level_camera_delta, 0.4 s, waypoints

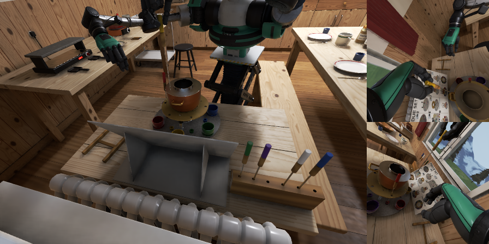R -270 268 654, 16 97 -19, 61 -25 -75, 22, tips 15 28 124, 23 65 126, 6 65 125, -10 41 66, -22 39 59. L -74 96 548, 2 100 0, 97 -2 23, 6, tips 15 -35 124, 24 -56 126, 6 -56 125, -10 -41 63, -21 -39 57. Base. Camera 1261, -5 67 74, 100 7 0

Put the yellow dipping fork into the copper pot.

R501500500501499500501t500501500i500499499m500499500r500500499l501500501 L470597504500516501494t500497499i500502499m500502500r500500501l500500500 B500501499
